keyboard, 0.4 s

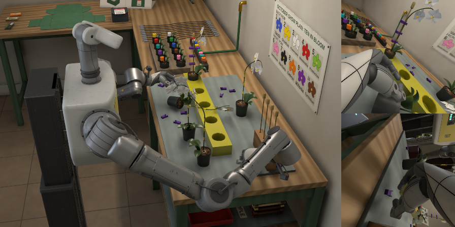R 299 1121 1356, 3 71 70, -100 0 5, 15, tips 16 29 122, 18 72 123, 7 47 81, -11 43 72. L 16 1042 1852, 85 48 -22, -25 0 -97, 3, tips 17 -34 122, 19 -59 124, 7 -47 80, -11 -43 71. Base. Camera 1163, -1 54 84, 100 2 0

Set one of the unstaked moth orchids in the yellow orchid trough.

L> a7 r4 w3 e2 j1 thumb 0 1 0 index -1 -9 0
